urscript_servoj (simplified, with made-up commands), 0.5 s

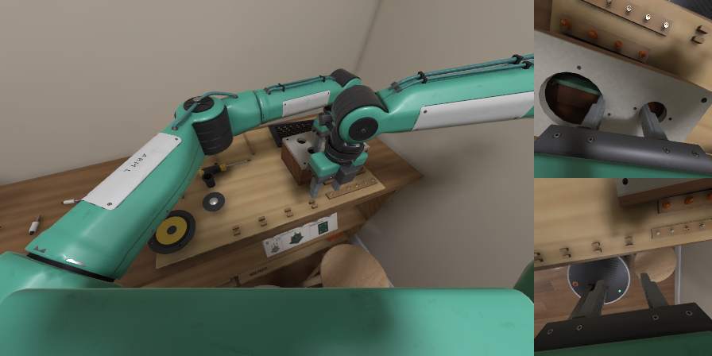R joints 119 43 -108 133 106 -78 64, 398 -151 167, 0 0 -100, 36 -93 0, 56. L joints 91 -15 -89 51 90 -91 -84, 623 -207 113, 0 0 -100, -49 87 0, 52. Torso joints 551. Base. Head 0 50. Camera 133 -4 537, 63 0 -77, 0 -100 0
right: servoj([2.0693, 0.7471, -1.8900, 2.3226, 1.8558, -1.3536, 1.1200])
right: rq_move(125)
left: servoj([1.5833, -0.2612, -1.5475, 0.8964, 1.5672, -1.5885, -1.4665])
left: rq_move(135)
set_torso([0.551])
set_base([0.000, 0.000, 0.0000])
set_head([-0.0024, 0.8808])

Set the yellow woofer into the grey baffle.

right: servoj([2.0145, 0.4521, -1.8438, 2.3171, 1.7783, -1.2345, 1.2768])
left: servoj([1.6079, -0.2356, -1.5310, 0.9369, 1.5817, -1.6174, -1.4464])
left: rq_move(93)
set_torso([0.553])
set_base([0.000, 0.000, -0.0001])
